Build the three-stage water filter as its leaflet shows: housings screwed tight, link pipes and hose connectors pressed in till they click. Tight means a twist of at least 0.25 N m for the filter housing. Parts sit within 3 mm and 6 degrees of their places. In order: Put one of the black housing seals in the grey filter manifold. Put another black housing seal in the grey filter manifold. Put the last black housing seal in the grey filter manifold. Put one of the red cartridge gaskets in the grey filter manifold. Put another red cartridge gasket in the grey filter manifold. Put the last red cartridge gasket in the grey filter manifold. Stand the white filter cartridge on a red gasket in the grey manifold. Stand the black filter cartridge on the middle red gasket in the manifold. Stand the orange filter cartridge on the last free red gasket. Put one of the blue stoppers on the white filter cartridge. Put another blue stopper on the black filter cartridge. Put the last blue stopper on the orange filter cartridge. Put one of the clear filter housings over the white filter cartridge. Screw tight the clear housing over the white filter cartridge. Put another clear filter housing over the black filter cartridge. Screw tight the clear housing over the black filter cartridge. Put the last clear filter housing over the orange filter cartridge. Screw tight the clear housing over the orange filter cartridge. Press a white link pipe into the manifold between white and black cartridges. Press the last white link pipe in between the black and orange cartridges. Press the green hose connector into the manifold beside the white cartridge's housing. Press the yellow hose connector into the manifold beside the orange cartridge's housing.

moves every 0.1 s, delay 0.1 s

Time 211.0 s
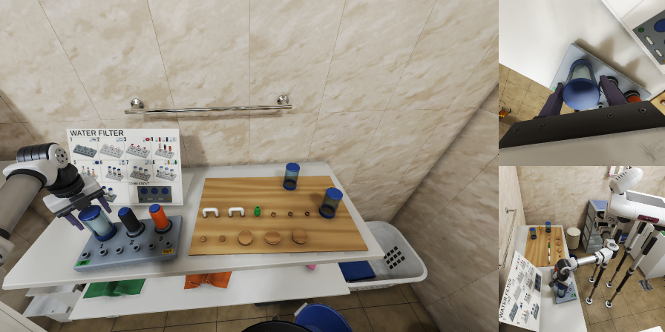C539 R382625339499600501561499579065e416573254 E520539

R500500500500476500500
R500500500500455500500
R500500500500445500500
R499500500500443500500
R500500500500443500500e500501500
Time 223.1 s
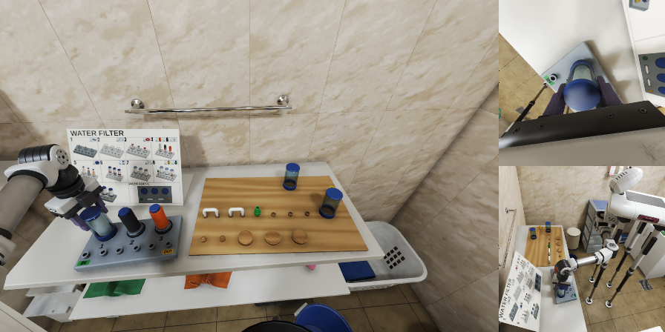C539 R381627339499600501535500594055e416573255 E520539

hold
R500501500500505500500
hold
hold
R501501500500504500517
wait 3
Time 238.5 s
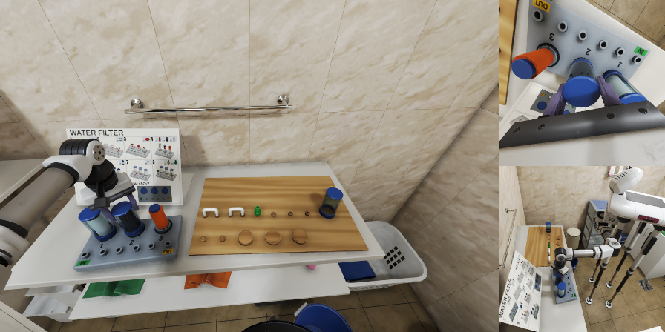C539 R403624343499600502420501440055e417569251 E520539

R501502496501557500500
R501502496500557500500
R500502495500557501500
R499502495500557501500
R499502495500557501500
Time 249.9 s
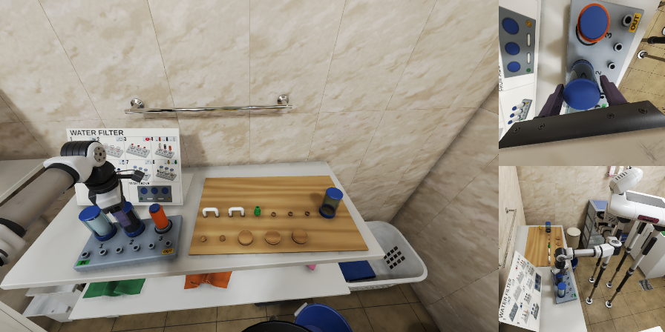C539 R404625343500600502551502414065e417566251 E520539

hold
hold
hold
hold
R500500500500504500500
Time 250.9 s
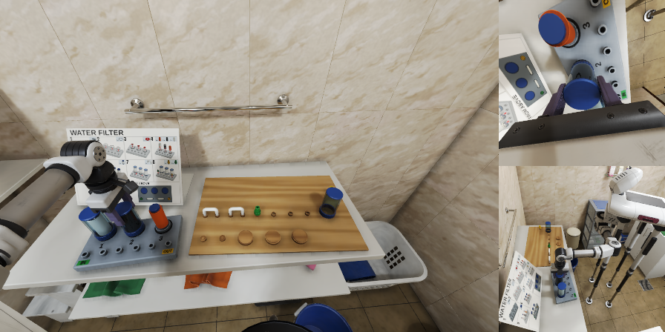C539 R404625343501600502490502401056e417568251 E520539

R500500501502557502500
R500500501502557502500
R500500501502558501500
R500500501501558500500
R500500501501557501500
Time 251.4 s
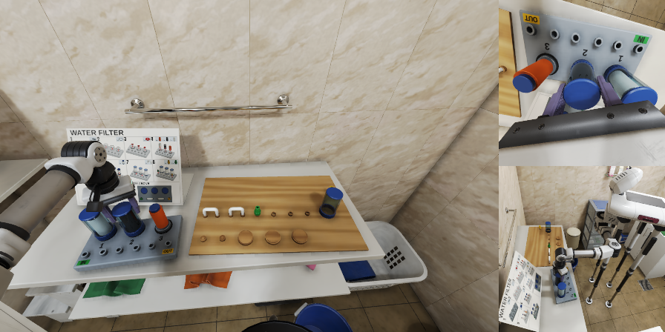C539 R404625342500600502409501459056e416570251 E520539

R500500502501557501500
R500500502501557501500
R500500502501558501500
R500500501501558501500
R501500501502557501500
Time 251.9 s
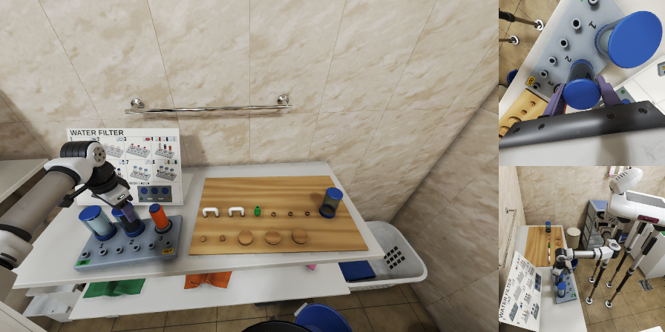C539 R404625342501600501418500558056e416572251 E520539

R501500502502557501500e499509499
R501500501502557502500
R501500501502557502500
R501500501502558501500
R501500501502558501500
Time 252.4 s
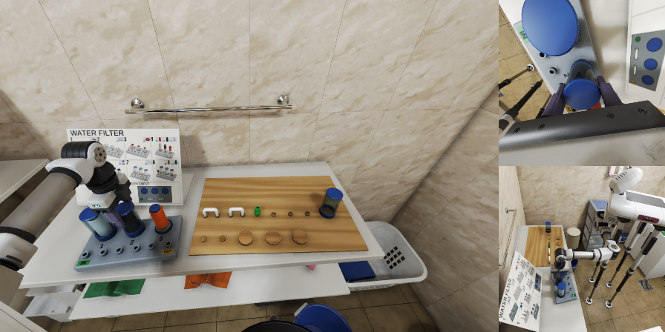C539 R404626342500600501508499600056e416575252 E520539

R501500501502557501500
R501500501503553501500
R501500501502535500500
hold
hold
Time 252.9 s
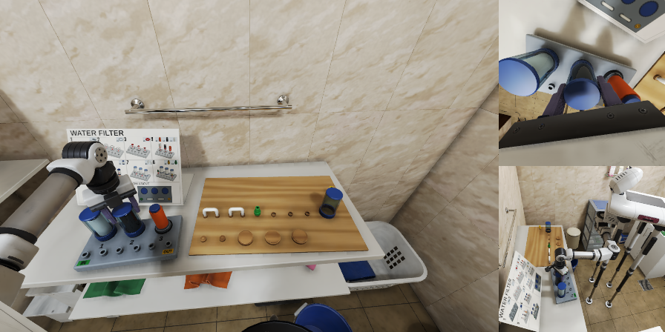C539 R404626343500600501579500561056e416576252 E520539

hold
R501500500502500499514
R501500500502500499509
hold
R501500500501500499500
hold
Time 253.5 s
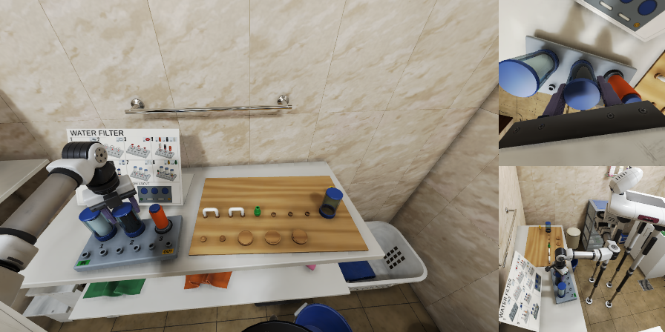C539 R404626343499600502579499561059e416576252 E520539

R500500500
R499500500501487499500
R500500500500465499500
R500500500500449499500
R500500501500444499500
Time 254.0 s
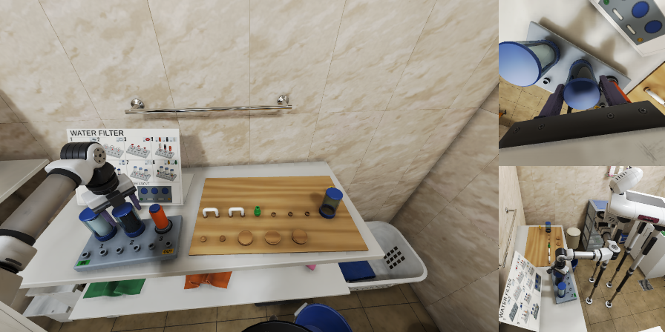C539 R404626343500600503556498583065e416576251 E520539

R500500500500443499500
R500500500499443499500
R500500500499443499500e500501501
R500500500500444499500
R500500500500444499500
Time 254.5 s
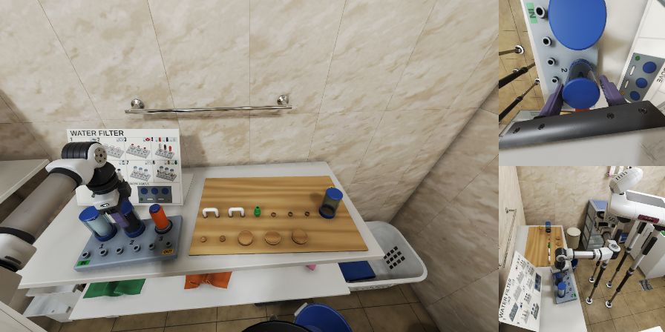C539 R404626343500600502457498590065e416575251 E520539

R500500499500443499500
R500500500500443499500
R500500500500443499500
R500500500500443499500
R500500500500443499500
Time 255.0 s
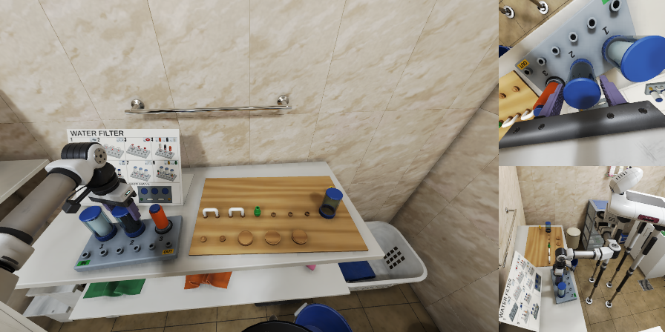C539 R404626343500600503400500509065e416574251 E520539

R500500500500443499500
R500500500499443499500
R500500500499444499500
R500500500500444499500
R500500500500443499500
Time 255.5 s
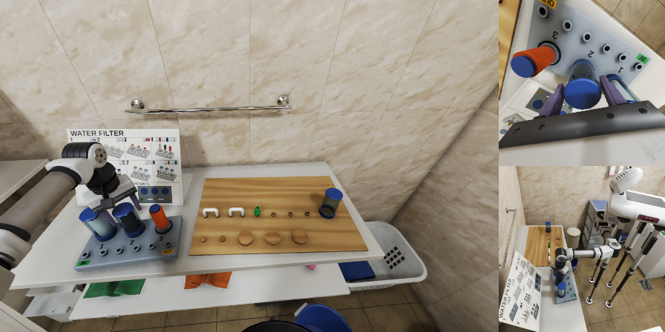C539 R404626343500600502441502419065e416571251 E520539

R500500500500443499500
R500500500500443499500
R500500500500443499500e501496499
R500500500500456499500
R500500500499478499500
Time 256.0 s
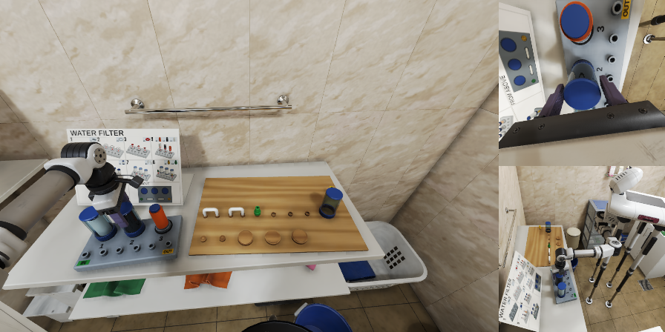C539 R404625343500600503538503408065e417567251 E520539

R500499500499494500500
hold
R500500500500500500483
hold
hold
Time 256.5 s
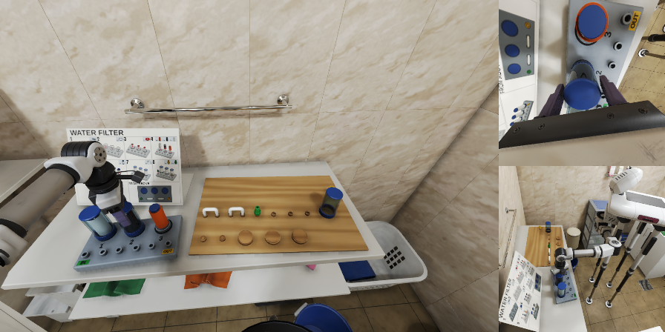C539 R404625343500600502548502413065e417567251 E520539

hold
hold
hold
R500500500501513501500
R500500500501535501490
R500500500501550501500
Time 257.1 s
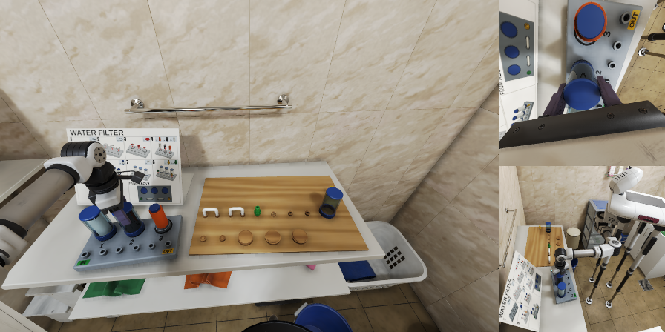C539 R404625343500600502542502409055e417567251 E520539

R500500501501556501500
R500500501502557502500
R500500501502557502500
R500500501502557501500
R500501501502557501500
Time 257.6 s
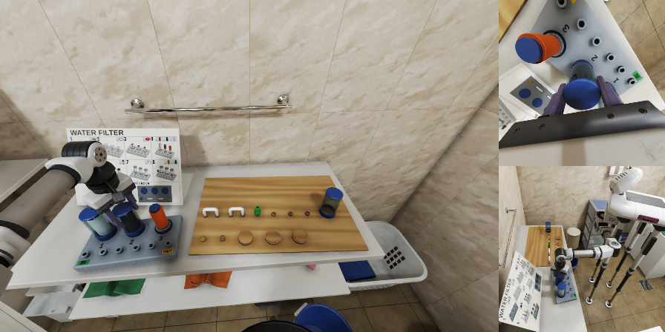C539 R404625342500600501449501414055e417569251 E520539

R500501501502557501500
R500501501502557501500
R500501501502557500500
R500501501501557501500
R500501501501557501500
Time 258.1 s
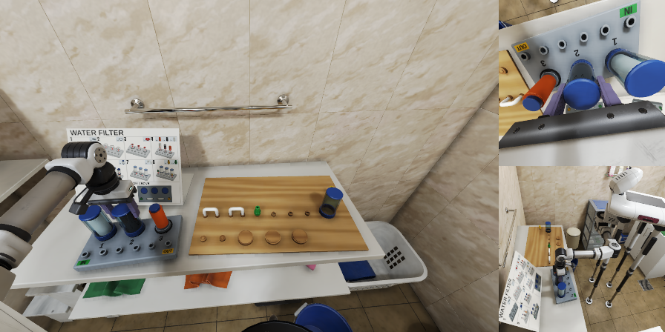C539 R404625342500600502400500501055e416572251 E520539

R500501501501557501500e499508500
R500501501501557501500
R500501501502557501500
R500501501502557501500
R500501501502557501500
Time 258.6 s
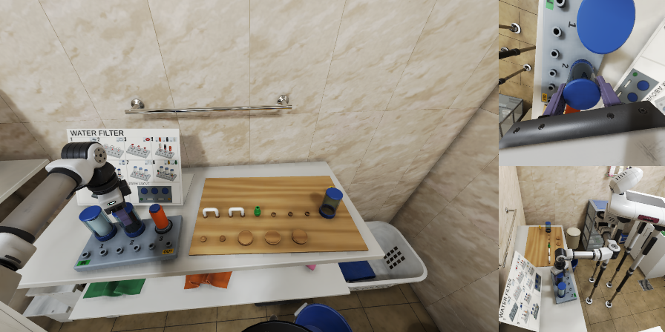C539 R404626342501600501450499586055e416575252 E520539

R501501501502557501500
R501501501503557501500
R500501501503557501500
R500502501503557501500
R501502501503544501500
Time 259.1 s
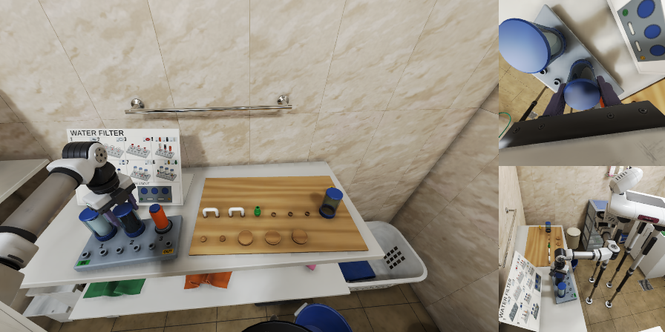C539 R404626342500600501549499587055e416575252 E520539

R501502501502522500500
hold
R500502501502504499500
hold
hold
R501501501501503499517
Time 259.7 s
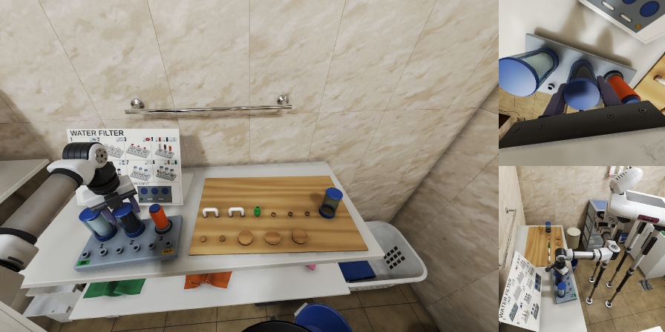C539 R404626343499600502578499563055e416576252 E520539

hold
hold
hold
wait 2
R499495499
R499484500
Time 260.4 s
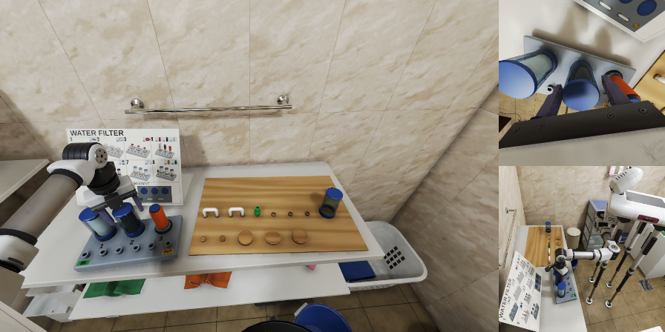C539 R404626343500600502579498561072e416576251 E520539

R500475500
R501470500
R507471500500497500500
R516475502500493500500
R527481504500488501500
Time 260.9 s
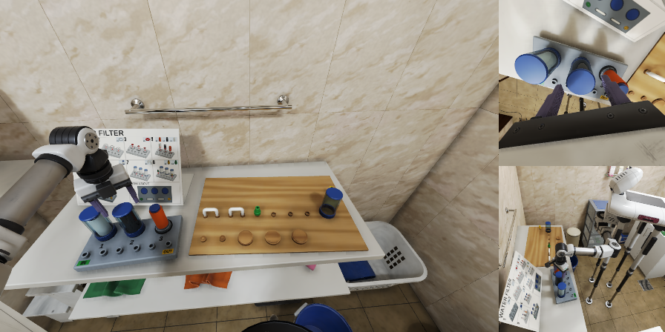C539 R405614343500600503578498562072e416570252 E520539

R536486505500485501500
R544490506499481500500
R551493506499478499500
R557496507500476500500
R562498508500474500500
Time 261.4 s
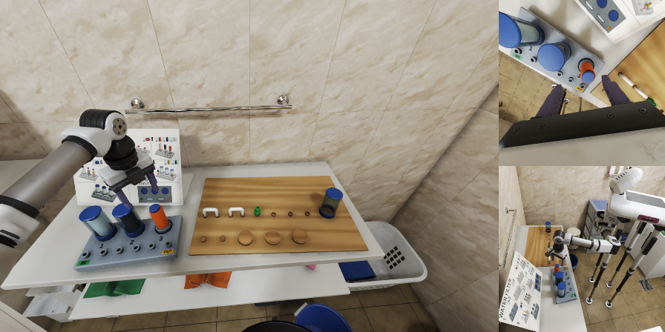C539 R425607345499600502556499583072e418564255 E520539

R565500509500472500500
R567502508500471500500
R568503508500471499500
R569503509500471499500
R569504510500470499500
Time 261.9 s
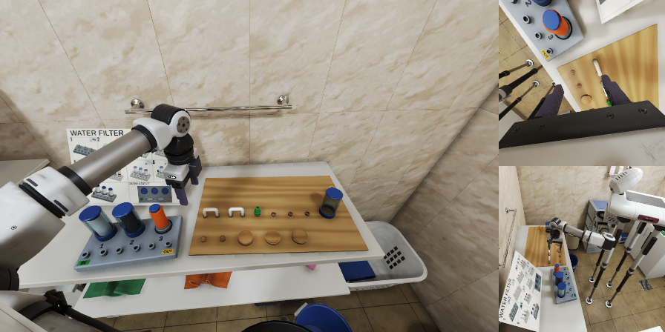C539 R459607349498600502510499600072e422557267 E520539

R569505509500470500500
R568506509500470500500
R568506509500471499500e524503547
R568506509500471499500e527508548
R569507509501471499500e534500546
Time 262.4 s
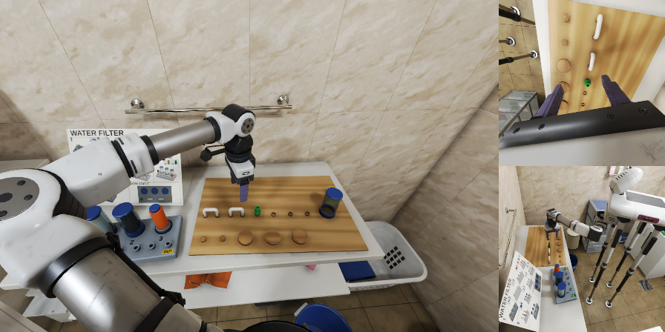C539 R496610354498600500457499590072e433551289 E520539

R569506509501470500500e538502546
R568506509501470500500e542508546
R567508509500471500500e545505541
R567508509501472499500
R565506509501472499500
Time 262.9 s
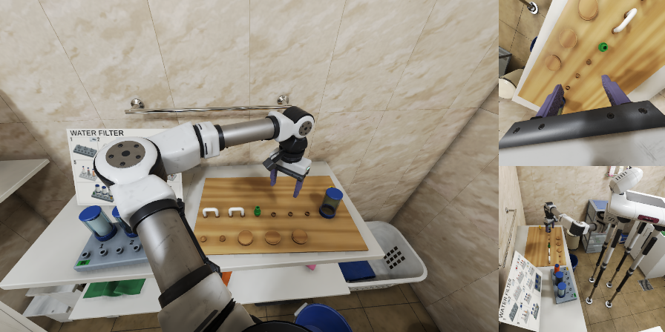C539 R532613358499600499417499556072e454553313 E520539

R561506508501474500500
R555506508501476500500
R549506507501479500500
R542505506501482499500
R534505505501485499500
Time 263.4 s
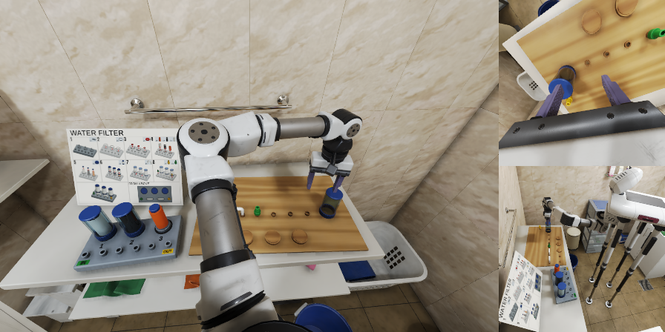C539 R563617362499600499401499514072e480552326 E520539

R524504504501489500500
R514502502500494500500
R506500501
hold
R500500500501500500500
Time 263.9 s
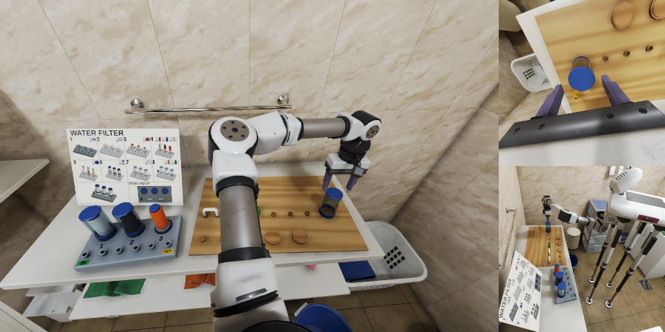C539 R575618364500600500400500497072e491553329 E520539

hold
hold
R500506502
R500513503
R500518502
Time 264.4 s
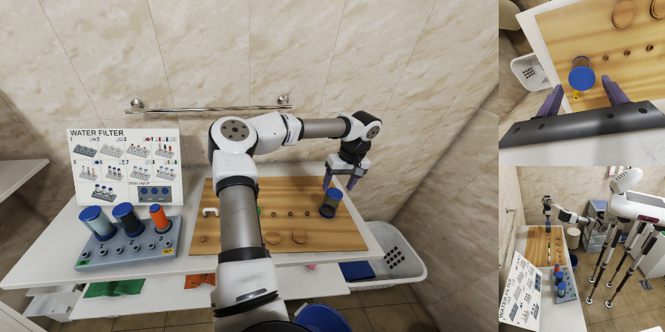C539 R575619364500600500400500497072e491553329 E520539

R500518500
R500518499
R500518500
R501515500
R500511500
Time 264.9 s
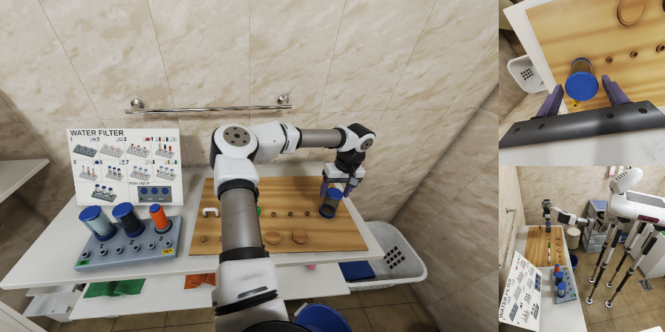C539 R575628365500600500400500497072e491558331 E520539

R500506500
R500503500
hold
hold
R500500500500500500476
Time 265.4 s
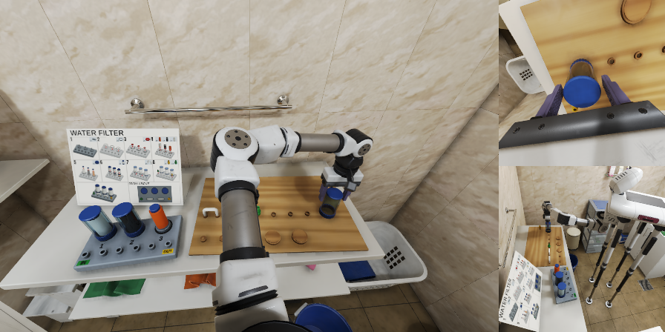C539 R575632365500600500400500497072e492559331 E520539

hold
hold
hold
hold
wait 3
R500492500500500500490
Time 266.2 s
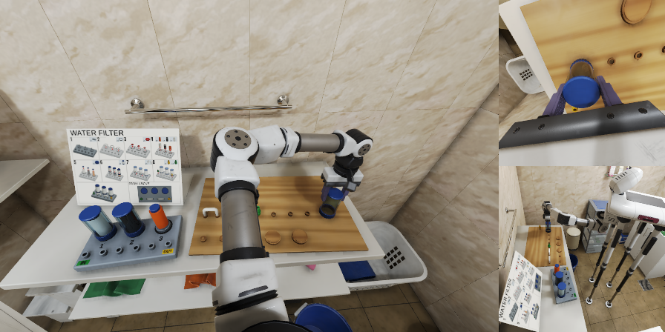C539 R575632365500600500400500497055e492559331 E520539

R497483500500498500500
R487477499500494500500
R475476496500488500500
R463476495500482500500e466486487
R455477494499478500500e456495485
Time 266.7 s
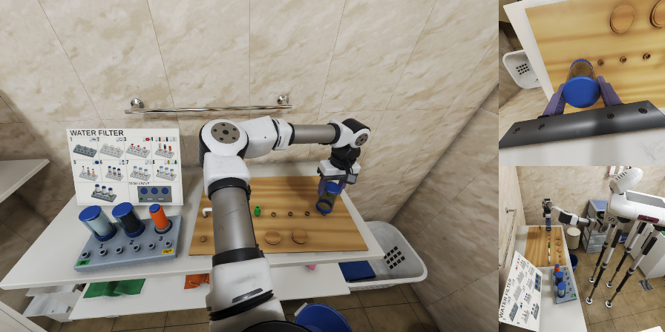C539 R568622364500600501401500485055e486554328 E520539

R447478492499474500500e451497481
R441479491499471500500e447502477
R436479491500468500500e447499471
R434481491500467500500e449495465
R433482491500467501500e451502464
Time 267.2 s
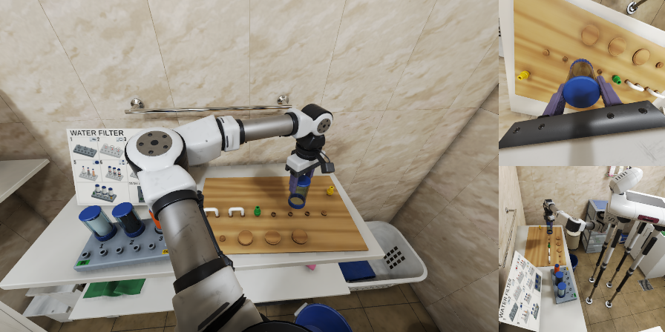C539 R538611360501600501422501438055e461552317 E520539

R432483491499467501500e455502461
R432484491499467500500e459496456
R432484491500467500500
R432485490500466500500
R432487491499466500500
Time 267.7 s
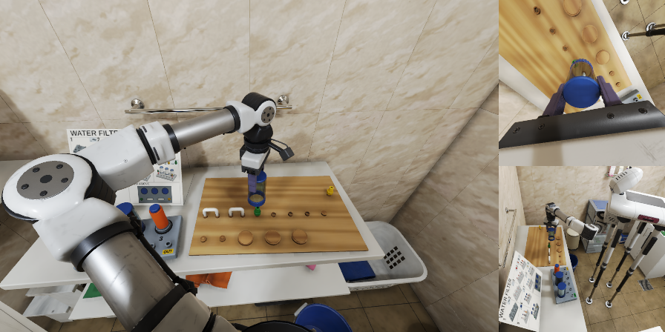C539 R502603355501600501471501404055e437550295 E520539

R432488491499467500500
R432489491500467501500
R432490490500466501500e486497459
R433491491500466501500e485511466
R434493492500467500500e487513471
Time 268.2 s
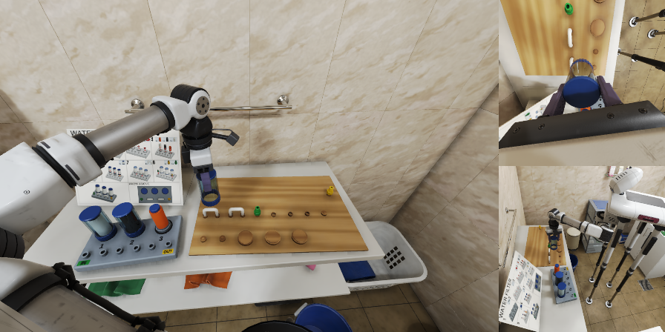C539 R466597350501600501532501405055e426546270 E520539

R436496492500469500500e491506473
R440499492500471501500e495500477
R446503492500474501500
R455506494500478500500
R465508496500482500500
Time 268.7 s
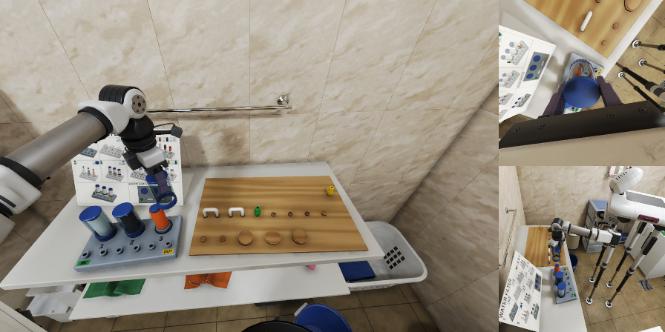C539 R435596346500600501576501435055e422550257 E520539

R478506498500489501500
R488504498500494501500
hold
hold
hold
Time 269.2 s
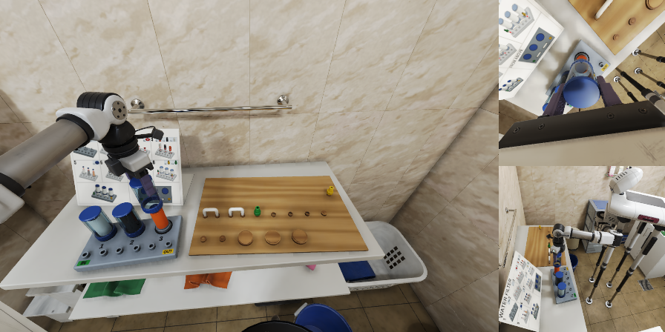C539 R426598345500600501585501447055e421551254 E520539

hold
hold
hold
R501500500
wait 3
R499501501500496499500
R499502501500493499500
